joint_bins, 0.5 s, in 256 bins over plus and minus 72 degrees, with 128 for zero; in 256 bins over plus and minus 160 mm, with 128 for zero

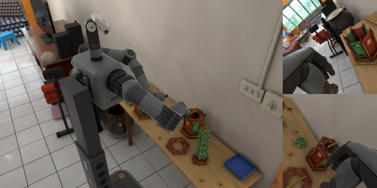R joints 0 89 -48 125 17 -24 59, 431 -299 304, 0 1 -100, 94 35 1, 38, tips 17 20 123, 26 74 125, 6 74 124, -13 40 67. L joints 76 5 -102 91 86 -104 -160, 358 -35 274, -1 9 -100, 9 -99 -9, 20, tips 17 -28 124, 25 -65 125, 6 -65 124, -13 -40 67. Torso joints 926. Base. Camera -431 -1019 1345, 48 64 -59, 78 -63 -4

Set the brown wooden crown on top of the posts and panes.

128 128 128 128 128 128 128 102 128 128 128 128 128 128 128 128 128 128 128 128 128 128 128 128 128 128 128 52 128 128 128 128 128 128 128 128 128 128 128 128 128 128 128 116
